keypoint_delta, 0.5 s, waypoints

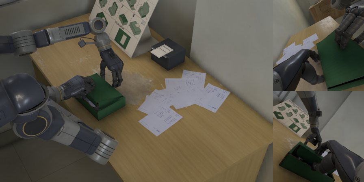R -196 983 1091, 48 78 40, 61 -63 49, 30, tips 14 23 124, 24 68 125, 6 68 125, -10 40 65, -21 39 59. L -115 1016 1186, -12 99 -12, -72 0 69, 54, tips 14 -12 124, 23 -81 125, 6 -82 125, -10 -40 66, -22 -39 60. Base. Camera 1060, 0 67 74, 100 0 0

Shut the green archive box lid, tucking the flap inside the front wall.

R534487528413524427411575425t501508499i500497500m500496499r500500495l500501496 L499500499504501497497501503t502500500i501501500m500500500r500500500l500499499 B500500500
